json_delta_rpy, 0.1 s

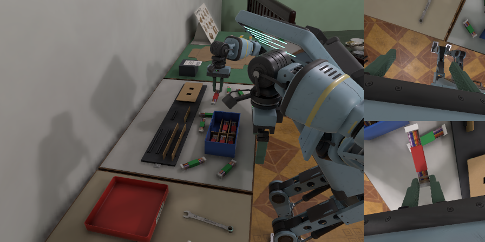R 460 -340 124, 1 8 -100, 99 -16 0, 22. L 314 357 330, 0 0 -100, 0 -100 0, 110. Base. Camera 392 938 781, 17 -82 -55, -98 -18 -4

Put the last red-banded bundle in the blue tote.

{"right": {"position": {"x": -2.4, "y": 22.5, "z": 1.5}, "rotation": {"roll": -0.7, "pitch": 0.1, "yaw": 0.0}, "grip": 0.18}}
